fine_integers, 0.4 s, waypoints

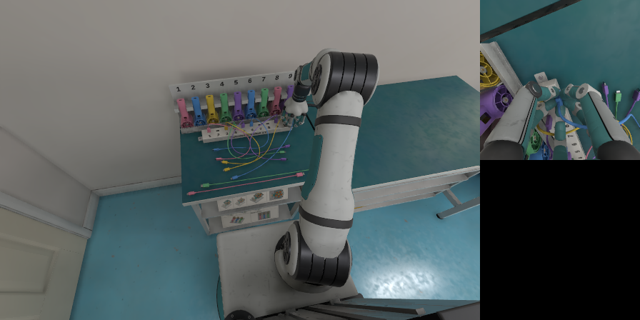R 649 -188 57, 0 0 -100, -32 95 0, 11, tips 0 -15 145, 11 -4 143, 7 9 143, -8 11 144, -12 -4 144. Base. Head -10 56. Camera 13 173 756, 55 -10 -83, -17 -99 0
64927,-18823,5736,-5162,30979,68,1135,0,-1548,14496,1131,-352,14334,720,930,14326,-767,1146,14441,-1157,-363,14363,0,0,0,-1719,9731

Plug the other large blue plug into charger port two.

64775,-18560,12024,-5164,30978,70,0,0,-317,13803,-296,51,13416,-193,-183,13410,133,-254,13441,243,37,13463,-1,-5,-3,-1724,9730
